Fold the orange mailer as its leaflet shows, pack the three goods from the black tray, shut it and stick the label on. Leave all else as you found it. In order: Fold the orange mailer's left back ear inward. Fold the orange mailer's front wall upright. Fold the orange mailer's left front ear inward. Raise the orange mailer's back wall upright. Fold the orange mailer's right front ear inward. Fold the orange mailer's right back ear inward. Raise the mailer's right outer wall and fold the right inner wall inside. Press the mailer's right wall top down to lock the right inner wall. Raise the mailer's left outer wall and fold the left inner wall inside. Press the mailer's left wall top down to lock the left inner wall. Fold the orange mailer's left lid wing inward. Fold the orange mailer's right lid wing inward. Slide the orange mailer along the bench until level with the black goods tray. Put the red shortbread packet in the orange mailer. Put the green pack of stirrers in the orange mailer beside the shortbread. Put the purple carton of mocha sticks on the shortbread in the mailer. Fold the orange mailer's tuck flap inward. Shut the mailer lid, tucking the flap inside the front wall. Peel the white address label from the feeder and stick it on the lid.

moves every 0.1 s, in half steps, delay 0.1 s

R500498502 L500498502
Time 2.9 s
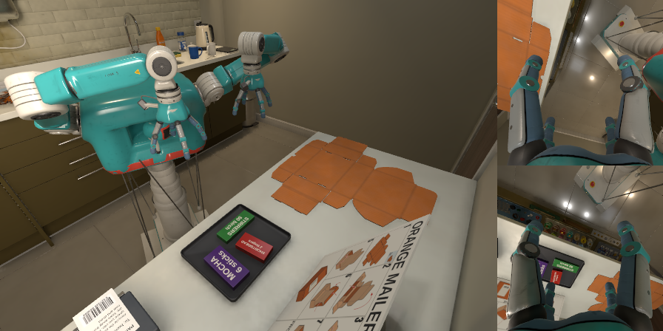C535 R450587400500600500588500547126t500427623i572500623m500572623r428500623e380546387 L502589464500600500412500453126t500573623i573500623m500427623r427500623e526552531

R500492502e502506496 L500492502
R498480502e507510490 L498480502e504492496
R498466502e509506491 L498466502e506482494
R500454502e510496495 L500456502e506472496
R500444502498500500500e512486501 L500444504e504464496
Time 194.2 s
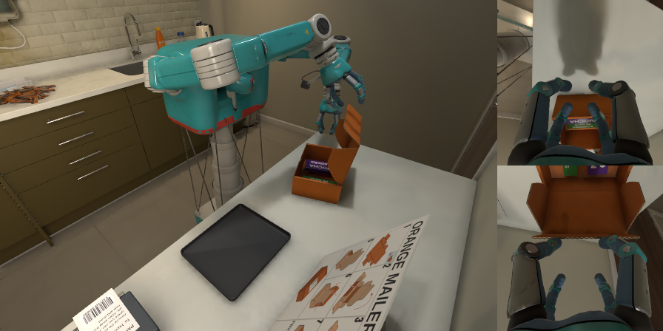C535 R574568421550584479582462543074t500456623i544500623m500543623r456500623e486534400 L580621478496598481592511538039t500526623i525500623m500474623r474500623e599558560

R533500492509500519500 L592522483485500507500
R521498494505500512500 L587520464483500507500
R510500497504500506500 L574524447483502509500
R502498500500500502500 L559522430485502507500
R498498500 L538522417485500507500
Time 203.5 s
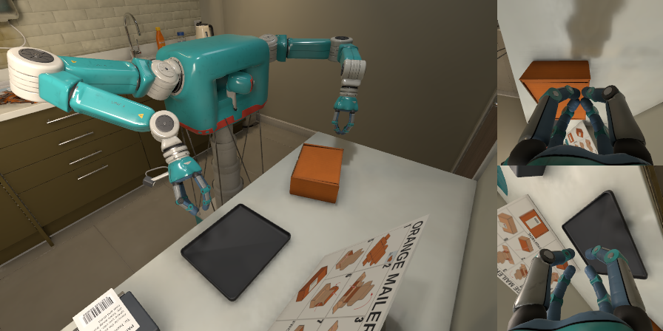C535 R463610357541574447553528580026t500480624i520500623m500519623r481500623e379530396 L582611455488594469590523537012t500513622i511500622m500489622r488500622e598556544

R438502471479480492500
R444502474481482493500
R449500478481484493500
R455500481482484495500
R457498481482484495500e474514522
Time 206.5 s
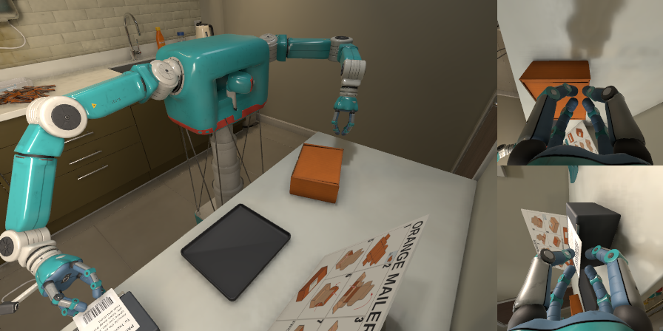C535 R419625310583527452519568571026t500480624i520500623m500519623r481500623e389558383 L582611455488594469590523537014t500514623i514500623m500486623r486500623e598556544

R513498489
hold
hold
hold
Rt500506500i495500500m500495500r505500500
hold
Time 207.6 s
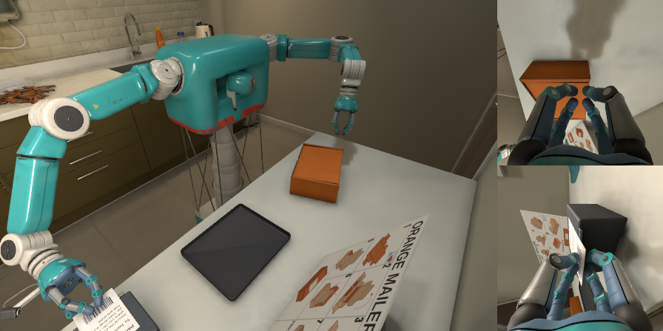C535 R421626308583527451519568571006t500491624i512500623m500511624r490500624e390558382 L582611455488594469590523537014t500514623i514500623m500486623r486500623e598556544

Rt500501499i494500499m500494499r506500499
Ri494500500m500493499r506500499
Rt500508496i492500496m500491496r509500495
Rt500517491i482500487m500480487r521500486
Rt500523485i472500477m500471476r530500475
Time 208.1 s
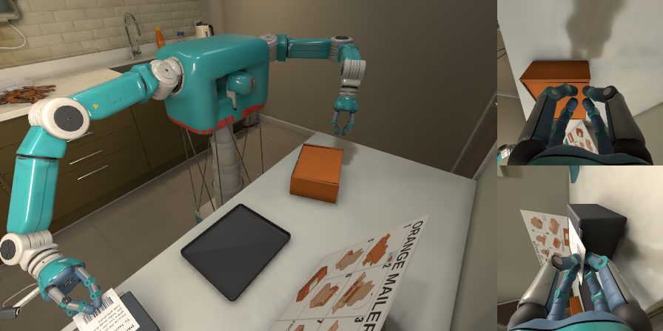C535 R421625308583527451519568571000t500494623i507500623m500507624r492500624e390558382 L582611455488594469590523537014t500514623i514500623m500486623r486500623e598556544

Rt500523483i471500475m500470474r532500472
R491498507t500522484i472500477m500471475
R479494518m500472476r531500474
R464486529
R455476539
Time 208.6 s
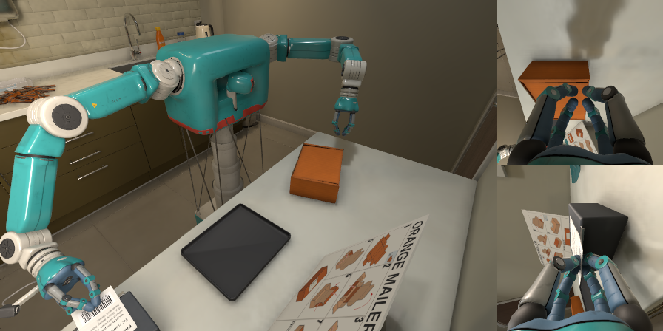C535 R418624311583527451519568571000t500495623i506500622m500506623r494500623e388556384 L582611455488594469590524537014t500514623i514500623m500486623r486500623e598556544

R461472533t500519487i476499482m500475481r527500479
R466474530t500516491i481499487m500480486r522500484
R466474530i481499487
R466474530t500516490i481499487
R472478524i481499486r523500483
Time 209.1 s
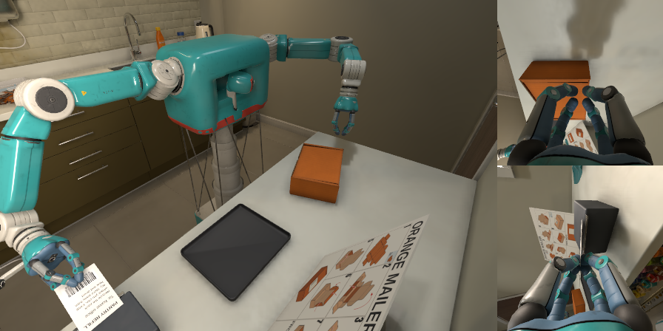C535 R408617320583527451519568571000t500494624i506500622m500506623r494500623e382547388 L582611455488594469590523537014t500514623i514500623m500486623r486500623e598556544

hold
hold
hold
Ri481499487
R502492504i481499487
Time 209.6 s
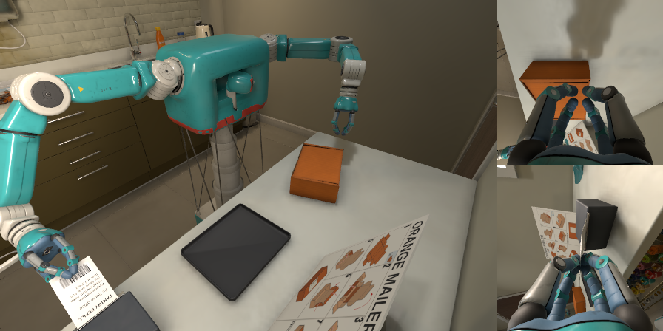C535 R406616321583527451519568571000t500495624i506500622m500506623r494500623e381546389 L582611455488594469590523537014t500514623i514500623m500486623r486500623e598556544

R507484511500498500500i481499487
R525476520i481499487
R552474530500496502500i481498487
R575476538500494502500i481498487
R585482540500494500500i481498487m499480486
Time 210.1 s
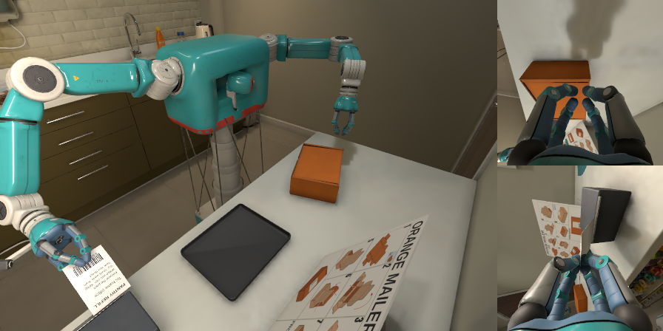C535 R417611327584528454516568571000t500495624i506500622m500506623r494500623e378538394 L582611455488594469590523537014t500514623i514500623m500486623r486500623e598556544

R587486539500494500500t500516489i481498487m499480486
R588488537500494502500i481498487m499480486
R590490537502494502500i481498487m499480486
R592490537502494500500i481498487m499480486
R592492537500494500500i481498487m499480486
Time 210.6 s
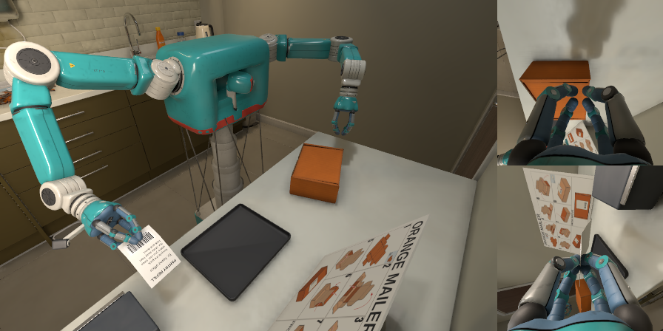C535 R442609337586529458512568572000t500495623i506500622m500506623r494500623e377534397 L582611455488594469590523537014t500514623i514500623m500486623r486500623e598556544

R592494537500494500500i481498487m499480486
R590496537i481498487m499480486
R590496537500496502500i481498487m499480486
R590494537500494502500i481497487m499480486
R590494537502494500500i481497487m499480486
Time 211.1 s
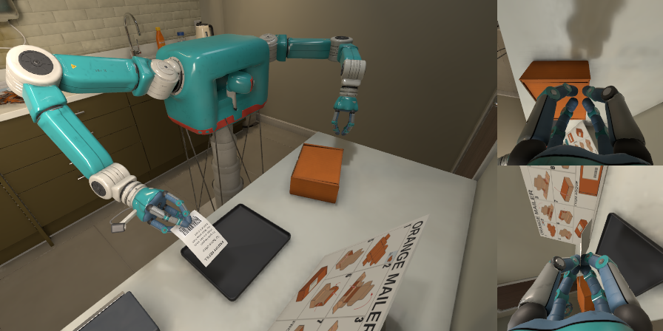C535 R467608348588530462508568573000t500495623i506500622m500506623r494500623e380537392 L582611455488594469590523537014t500514623i514500623m500486623r486500623e598556544

R590496537502494500500i481497487m499480486
R589496539500494502500i481497487m499480486e539518467
R587494541500496502500i481497487m499480486
R587494543500496500500i481497487m499480486
R585498544500494500500i481497487m499480486
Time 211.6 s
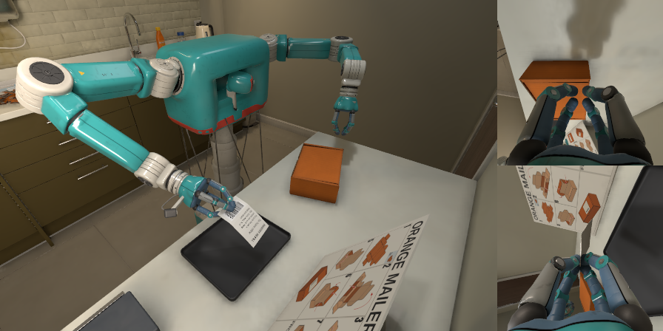C535 R491608359589531467504567574000t500495623i506500622m500506623r494500623e391542384 L582611455488594469590523537014t500514623i514500623m500486623r486500623e598556544

R585496544500494502500i481497487m499480486
R585494546500496502500i481497487m499480486e569512467
R582494550500496500500i481497487m499480486e576510470
R580496554500494500500i481497487m499480486e582504472
R576496558500494502500i481496487m499480486e584504478
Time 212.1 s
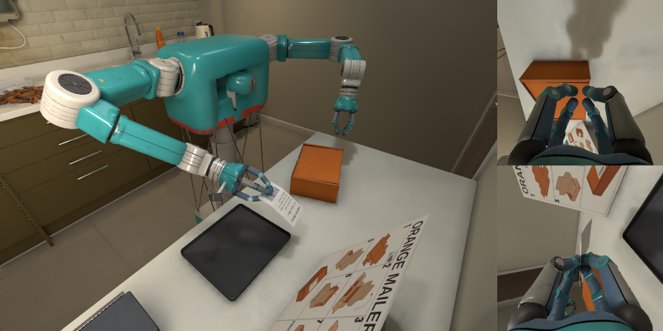C535 R514607372591531472500567574000t500495623i506500622m500506623r494500623e410545375 L582611455488594469590523537014t500514623i514500623m500486623r486500623e598556544

R573494564500496502500i481496487m499480486
R567496571502496502500i481496487m499480486
R558492577502494500500i481496487m499480486
R550494584500494500500i481496487m499480486
R546498588500494500500i481496487m499480486e584510502
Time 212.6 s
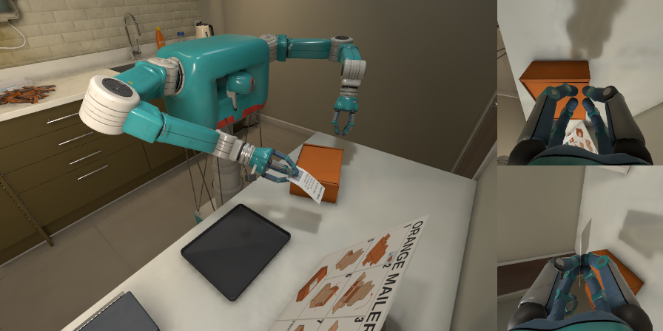C535 R532606392592533477495567574000t500495623i506500622m500506623r494500623e432548373 L582611455488594469590523537014t500514623i514500623m500486623r486500623e598556544

R544502587i481496487m499480485e588512507
R542504587500496500500i481496487m499480485e589516513
R537506589500494502500i481496487m499480485
R535508589500494502500i481496487m499480486
R536510587502494500500i481496487m499480486
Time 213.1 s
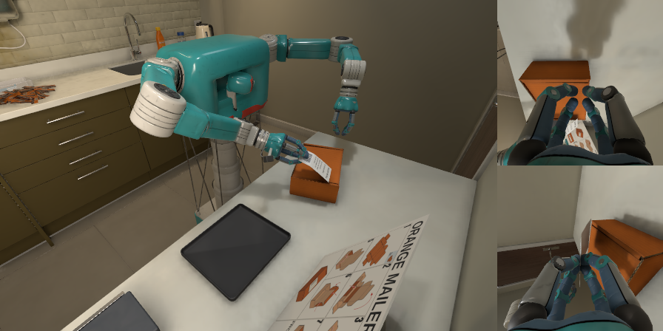C535 R543609416592534481491567574000t500495623i506500622m500506623r494500623e456553377 L582611455488594469590523537014t500514623i514500623m500486623r486500623e598556544

R529510572i481495487m499480486
R518506550500498500500i481495487m498480486
R508504527t499516489i481495487m498480486
R501500510t499516489i481495487m498480486
Rt499516489i481495487m498480486
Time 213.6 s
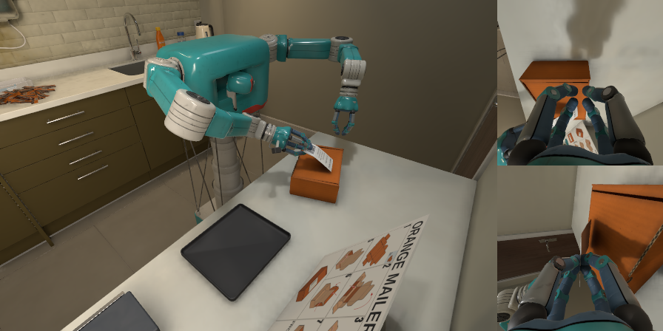C535 R548611428593534483489566574000t500495623i506500622m500506623r494500623e466558382 L582611455488594469590523537014t500514623i514500623m500486623r486500623e598556544

Ri481495487m498480486
Ri481495487m498480486
R498504500i481495487m498480486 L494498496
R498514500500498500500t499516490i481495487m498480486e502508502 L489498487
R498522500i481495487m498480486e502514502 L480500472
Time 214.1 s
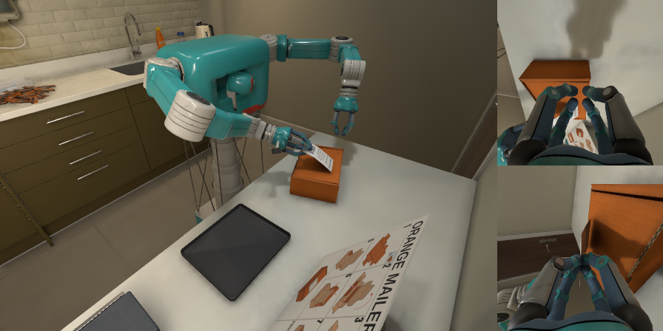C535 R548612427593534484489566574000t500495623i506500622m500506623r494500623e466559382 L581611454488594469590524537014t500514623i514500623m500486623r486500623e598557542

R498524500i481495487m498480486e502518502 L467502453
R496526502t499517489i481495487m498480486 L455504436500498498500
R496526502t499517489i481495487m498480486 L445506428
R498518500502500506500t499517489i481495487m498480486 L443508426
R500508502507500519500t499517489i481494487m498480486 L441512427
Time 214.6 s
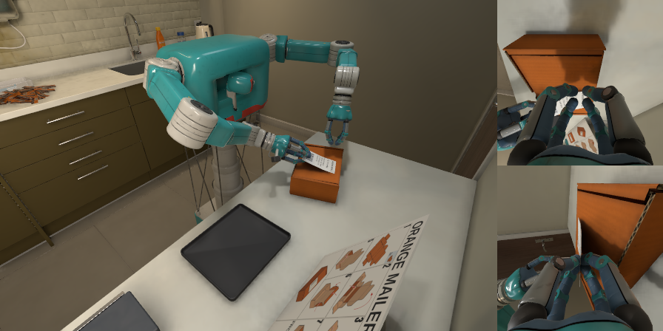C535 R547620427592536484487565574000t500494623i506500622m500506623r494500623e467563382 L569613437489595470590523538014t500514623i514500623m500486623r486500623e592559524

R500502500510500529500t499517489i481494487m498480486 L445514434
R502500500514500533500t499517489i481494487m498480486 L450514442
R502500500514500533500t499517489i481494487m498480486 L463516461
R502502500512500533500t499517489i481494487m498480486 L483520485
R502502500508500525500t499517489i481494487m498480486 L498522500
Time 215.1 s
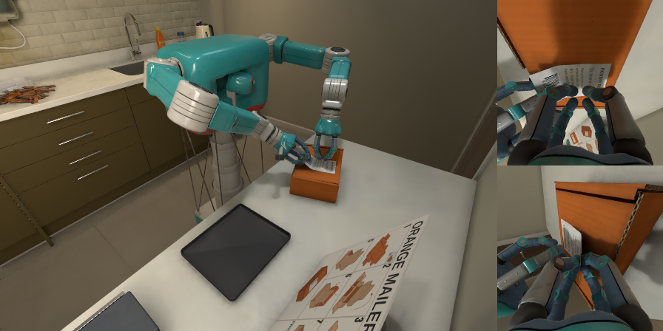C535 R548622427578562490470551581000t500494623i506500622m500506623r494500623e470550384 L558619424489595470590523538014t500514623i514500623m500486623r486500623e584562510

Rt499517489i481494487m498480486 L500518502
Rt499517489i481494487m498480486 L498516500
R498498502t499517489i481494487m498480486 L498514502
Rt499517489i481494487m498480486 L500510502500498500500
Rt499517489i481494487m498481487 L500510502
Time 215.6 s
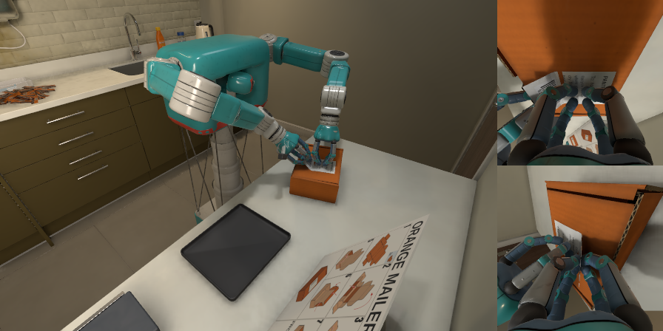C535 R548622427575566490468548582000t500494623i506500622m500506623r494500623e470548384 L558623424489594469589523538012t500512622i514500623m500486623r486500623e584564510

Rt499518488i480494486m498479485r524500482 L498512502t500502501
Rt499520486i477494483m498477482r527500478 Lt500503502
Rt499521485i475494481m498474480r529500476 Lt500504502
Rt499522483i474494479m498473478r530500473 Li502500502
Rt499520486i476494482m498476482r528500477 Lt500505503
Rt499522484i474494479m498473479r530500474 Lt500506503
Rt499522484i474494479m498473479 Li503500502
Rt500512493i486498491m499485491r517500489 Lt500507503
R500494502t500499500i499500500m500499500r501500500 Lt500507504
R500492502t500499500i501500500m500501500r499500500 Lt500508504i504500503
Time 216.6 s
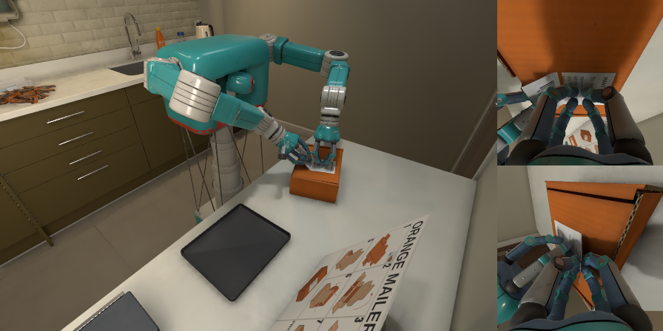C535 R548622427575566490468548582000t500494623i507500622m500506623r494500623e470548384 L558623424489594469589523538012t500511622i512500622m500486623r486500623e584564510

R500492502t500498500i502500500m500503500r498500500
R498492502t500497499i503500499m500504499r497500499 Lt500509504i505500503
R496490504t500493499i506500499m500508499r494500499
R492490505i507500500m500508500 Lt500510504i506500502
R483490511498498496500t500496500i507500500m500508500
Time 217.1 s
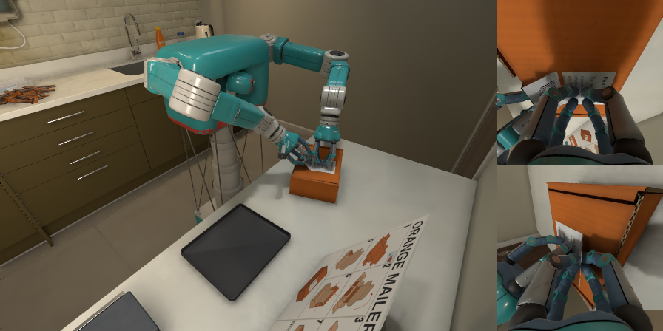C535 R548621427575566490468548582010t500488623i513500622m500511623r488500623e470547384 L558623424489594469589523538012t500512622i512500623m500486623r486500623e584564510

R477490514497498492500i505500500m500507500e492508493 Li506500502
R471490516497500490500i501500500e490510493 Lt500510504i506500502
R467490516499500490500i499500501m500501499 Lt500511504
R463488515499498492500i497500501m500498498
R461482517498498494500m500496497
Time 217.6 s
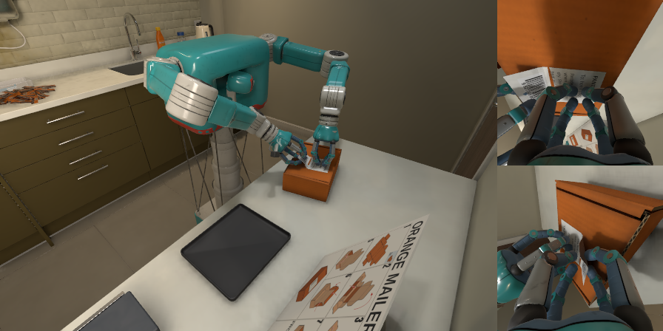C535 R542620429579560488472552580023t500485623i517500623m500521625r485500623e467550382 L557622424488594469589524538012t500512622i514500623m500486623r486500623e584564510

R461480517m500494497 Lt500512505i505500503
R469480516m500493497
R481486509m500491496
Rm500492496 Lt500512504
Rm500492496
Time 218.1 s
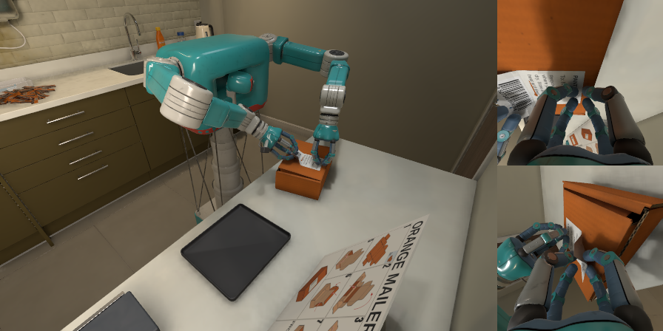C535 R536617432581558488473554580021t500485623i515500623m500519624r485500623e466550382 L557622424488594469589524538013t500513623i513500622m500486623r486500623e584564510

R494494502m500492496 Li507500504
R496496502497500508500m500491496
R498498502494500522500
R500500502496504530500m500492496 Li508500504
R500502502501510534500
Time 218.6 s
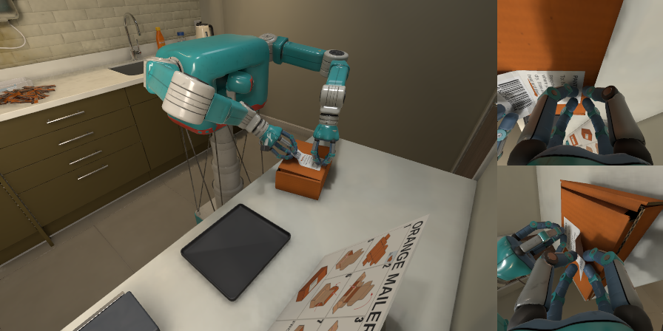C535 R535618432574566486468553579015t500485623i515500623m500514622r485500623e470544384 L558622424489594469589523538014t500514623i513500623m500486623r486500623e584564510

R500504502505514535500m500501501
R502504502507516535500m500504503 Li508500504
R502504502510516533500
R500504500512516533500m500503501
R498504500514516533500e516474521 Li508500503
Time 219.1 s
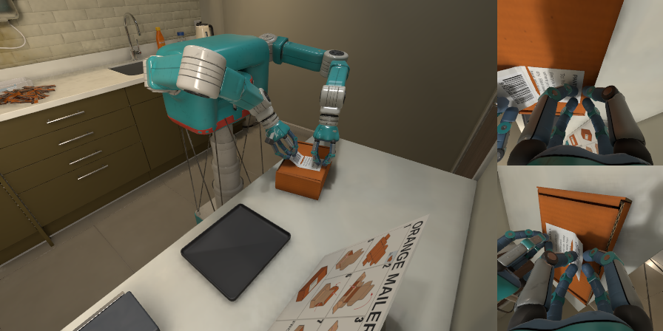C535 R535620433548586483465537586015t500485623i515500623m500514623r485500623e476535391 L558622424489594469589523538014t500514623i513500623m500486623r486500623e584564510

R498502502514514533500 Lt500511504
R498502500514514533500 Li509500503
R498502500516512533500
R498500502512508525500 Lt500510504
hold
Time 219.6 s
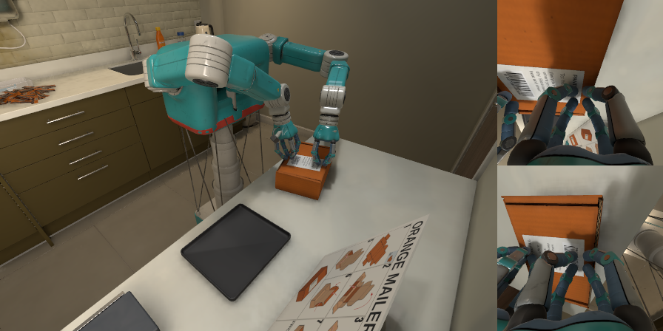C535 R534621433518598491468515594016t500485623i515500623m500515623r485500623e479533394 L558622424489594469589523538014t500514623i513500623m500486623r486500623e584564510

hold
hold
Li509500503
hold
R500500498 Lt500509504
Li509500503
hold
Li509500503
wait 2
R508496507502498502500 L502508504t500519503i518500502m500491499r492500500
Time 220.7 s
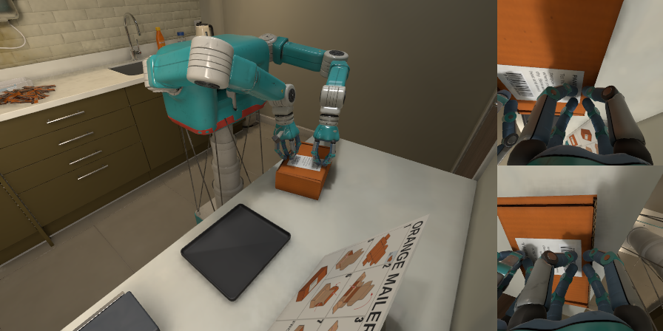C535 R533621433516598492469513594016t500485623i515500623m500515623r485500623e479533394 L558622424489594469589523538014t500513623i514500623m500486623r486500623e584564510

R515494511504498504500 L502502504t500530502i529500501m500483500r483500501
R520496505503498508500 L504490506t500540499i540500498m500476500r476500500
R520498496505498510500 L507478513t500545495i545500494m500473500r473500500
R519506493505500512500 L517464537500502500500t500529495i539500491m500478500r478500500
R512514495505500512500 L523450564500504500500t500502500i512500498e540466559
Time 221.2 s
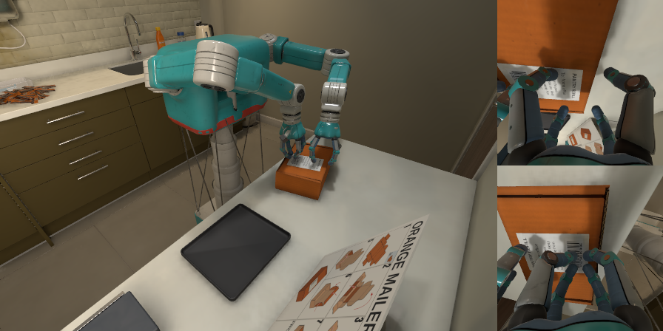C535 R538622433508600496467507594016t500485623i515500623m500515623r485500623e483537396 L560618427489595470590523538091t500561620i562500620m500457623r457500624e586561513

R506516500 L530452582502506500500t500489503i491500503
R500516500502500502500 L530460586502506500500i484500505
R498510500 L529466588502504500500t500494501i487500503
R498508500500500502500 L531472589502504500500
R498500500m500500501 L531476591504506500500
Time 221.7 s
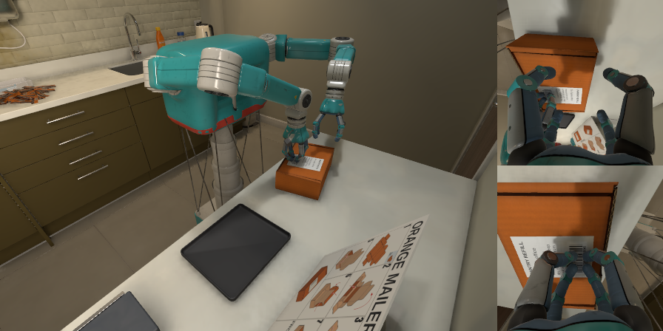C535 R539624433504600498466504594016t500485623i514500623m500515623r485500623e484539396 L568608451488595471591522534086t500550623i551500623m500451623r451500623e596554536

R498490500 L529476588
R500480500 L528478584502504498500
R504474500 L524480580502504498500
R502482500 L518486559502504500500
L511492535
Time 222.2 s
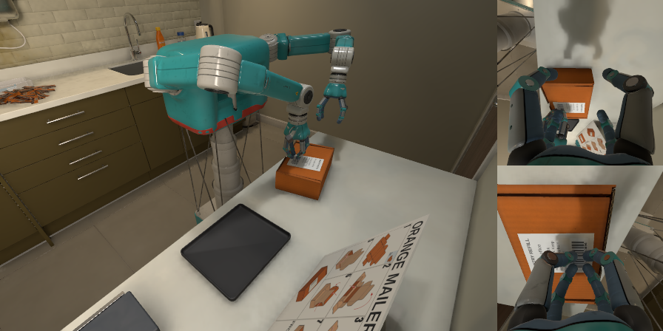C535 R540620433504600497466504594016t500485623i515500623m500515624r485500623e483537396 L575603472488596473593521531086t500550623i550500623m500451623r451500623e599550557

L505494514
R500498500 L500496504
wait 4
R498498502
hold
R498496502
R498496502
hold
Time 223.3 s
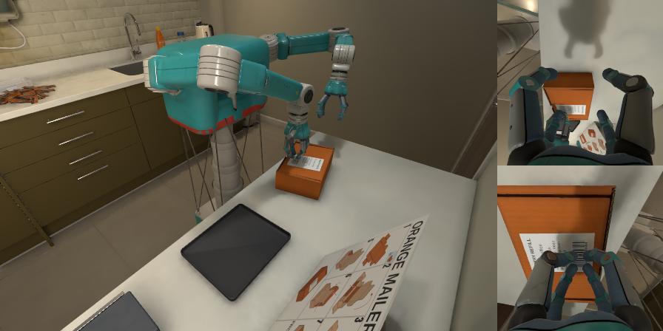C535 R539620433504600498466504594016t500485623i515500623m500515624r485500623e483537396 L576603474487596474593521531086t500550623i550500623m500451623r451500623e599550559

hold
R504496498t500491500i508500500m500509500r491500500
R510496495t500483500i517500500m500517500r483500500e504498504
R512498495t500481500i520500500m500520500r481500500e506498506
R512498495r486500500
R508498497i508500500
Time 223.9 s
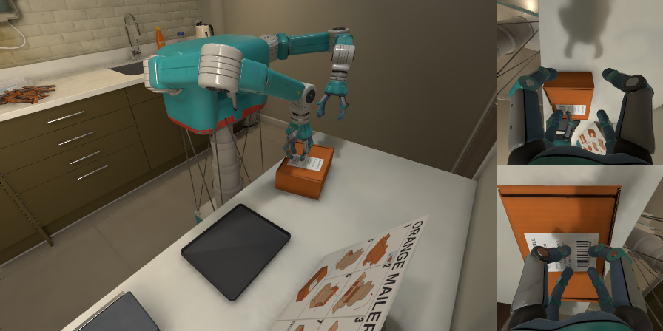C535 R542620432504600498466504594050t500468623i531500623m500531624r470500623e484537398 L576603474487596474593521531086t500550623i550500623m500451623r451500623e599550559

R506498498 L500496502
R502502498
R500506500
R500512500
R500516502
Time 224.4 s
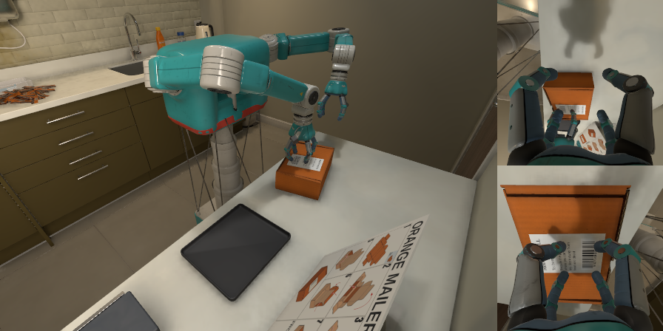C535 R543621431504600498466504594058t500464623i536500623m500536624r465500623e485539398 L576602474487596474593521531086t500550623i550500623m500451623r451500623e599550559

R500516502
R498514500
R498512500
R500510500
R500496498
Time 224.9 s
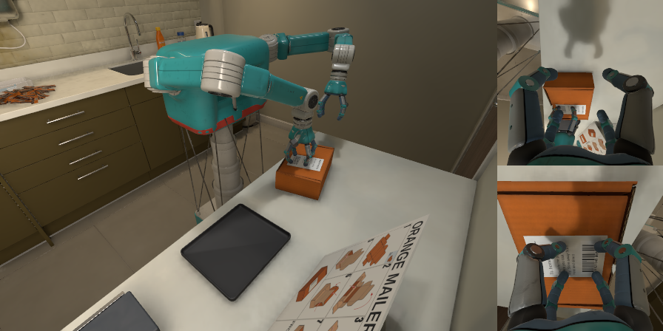C535 R543623432504600498466503594058t500464623i536500623m500536623r465500623e486540398 L576602474487596474593521531086t500550623i550500623m500451623r451500623e599550559

R504482496
R525476488
R542482481
R537498483
R525512490
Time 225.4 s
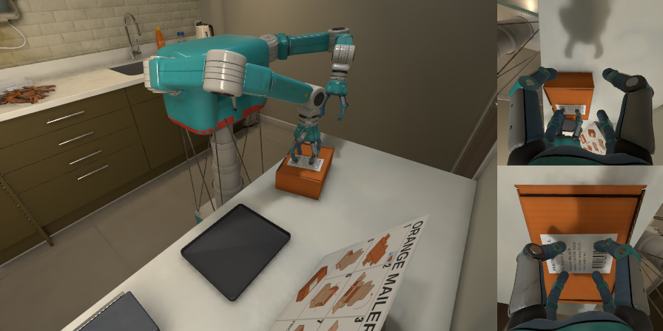C535 R549620428504600498466504594059t500464623i536500623m500536623r464500623e487542400 L576602474487596474593521531086t500550623i550500623m500451623r451500623e599550559

R510518495e508512507
R502516500e506508504
R500510500e502502502
Rm500499500e504506502
R500510500 L500500500
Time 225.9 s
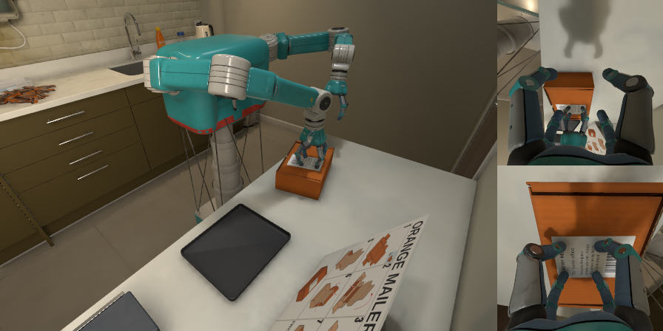C535 R552623427504600498466503594059t500464623i536500623m500536623r465500623e489543401 L576602474487596474593521531086t500550623i550500623m500451623r451500623e599550559

Ri499500500
R498510500
hold
R498508500t500495500i504500501m500504501r494500501
R498494502t500487501i514500501m500515501r484500501
R496480502t500482500i523500500m500524500r474500499
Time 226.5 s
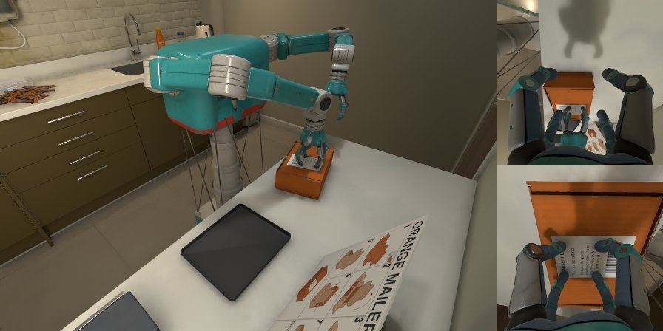C535 R552623427504600498466503594062t500462623i537500623m500537623r463500623e489543401 L576602474487596474593521531086t500550623i550500623m500451623r451500623e599550559

R496462502m500521499
R492450499500500498500i508500499m500508499r492500499
R469444482498500496500i500500499m500499500r501500500
R447440460496500496500i498500500m500497500e439450457
R430444449498500494500e425448452
